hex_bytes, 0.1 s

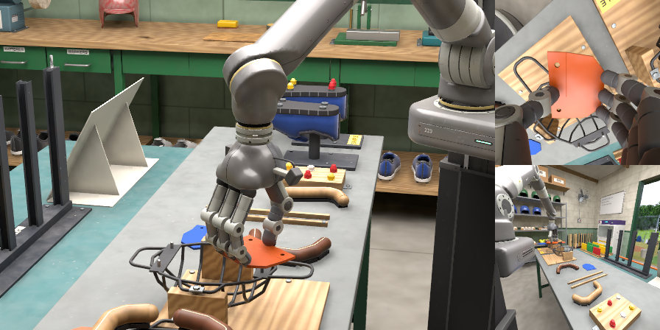R 7 563 1269, -2 100 0, -76 -1 -65, 57, tips 0 -39 176, 30 41 178, 0 41 178, -30 42 178. Base. Camera 746, 0 32 95, 100 0 0

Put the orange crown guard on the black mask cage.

6D587E81880580894FB86800800800800800800800800800800800800800800800
